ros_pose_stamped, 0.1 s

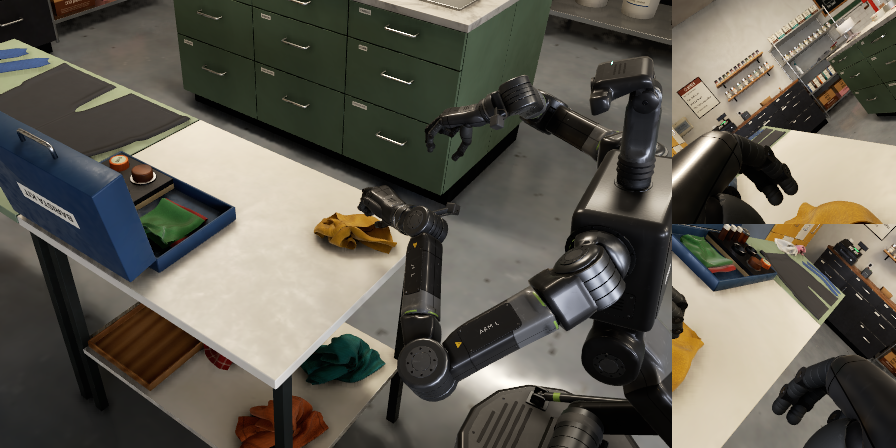R 479 -101 205, 20 4 -98, 96 17 20, 45, tips 15 17 124, 24 77 125, 6 77 125, -10 40 66, -21 39 59. L 559 86 99, 51 -26 -82, -74 36 -57, 36, tips 15 -22 125, 24 -72 126, 6 -72 126, -10 -40 66, -22 -39 60. Base. Camera 2 1226 1044, 40 -68 -61, -85 -52 3
right_pose: {position: {x: 0.4793, y: -0.1012, z: 0.2046}, orientation: {x: 0.640, y: 0.761, z: 0.080, w: 0.065}}
right_gripper: {position: 0.0448}
right_thumb: {thumb_x: 0.0152, thumb_y: 0.0170, thumb_z: 0.1245}
right_index: {index_x: 0.0236, index_y: 0.0768, index_z: 0.1255}
right_middle: {middle_x: 0.0064, middle_y: 0.0768, middle_z: 0.1251}
right_ring: {ring_x: -0.0098, ring_y: 0.0401, ring_z: 0.0662}
right_little: {little_x: -0.0213, little_y: 0.0393, little_z: 0.0594}
left_pose: {position: {x: 0.5588, y: 0.0861, z: 0.0990}, orientation: {x: -0.504, y: 0.811, z: -0.255, w: 0.155}}
left_gripper: {position: 0.0357}
left_thumb: {thumb_x: 0.0146, thumb_y: -0.0215, thumb_z: 0.1245}
left_index: {index_x: 0.0240, index_y: -0.0722, index_z: 0.1258}
left_middle: {middle_x: 0.0063, middle_y: -0.0723, middle_z: 0.1256}
left_ring: {ring_x: -0.0098, ring_y: -0.0399, ring_z: 0.0659}
left_little: {little_x: -0.0215, little_y: -0.0393, little_z: 0.0596}
base: {forward: 0.0000, left: 0.0000, turn_left: 0.000}

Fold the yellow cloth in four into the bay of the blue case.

right_pose: {position: {x: 0.4794, y: -0.1012, z: 0.2044}, orientation: {x: 0.640, y: 0.761, z: 0.080, w: 0.065}}
right_thumb: {thumb_x: 0.0153, thumb_y: 0.0176, thumb_z: 0.1245}
right_index: {index_x: 0.0236, index_y: 0.0760, index_z: 0.1255}
right_middle: {middle_x: 0.0064, middle_y: 0.0761, middle_z: 0.1251}
right_ring: {ring_x: -0.0098, ring_y: 0.0399, ring_z: 0.0656}
right_little: {little_x: -0.0210, little_y: 0.0387, little_z: 0.0591}
left_pose: {position: {x: 0.5681, y: 0.0786, z: 0.0791}, orientation: {x: -0.502, y: 0.811, z: -0.255, w: 0.157}}
left_gripper: {position: 0.0360}
left_thumb: {thumb_x: 0.0146, thumb_y: -0.0212, thumb_z: 0.1245}
left_index: {index_x: 0.0238, index_y: -0.0720, index_z: 0.1259}
left_middle: {middle_x: 0.0062, middle_y: -0.0722, middle_z: 0.1256}
left_ring: {ring_x: -0.0099, ring_y: -0.0400, ring_z: 0.0659}
left_little: {little_x: -0.0213, little_y: -0.0393, little_z: 0.0597}
